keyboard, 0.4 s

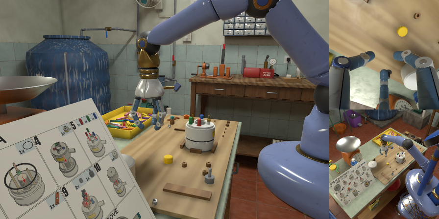R -42 241 765, 3 100 1, -28 2 -96, 42, tips 0 -29 146, 25 15 147, -25 15 147. Base. Camera 371, 0 25 97, 100 -1 0

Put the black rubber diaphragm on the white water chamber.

> a78 f30 s32 q12 x1
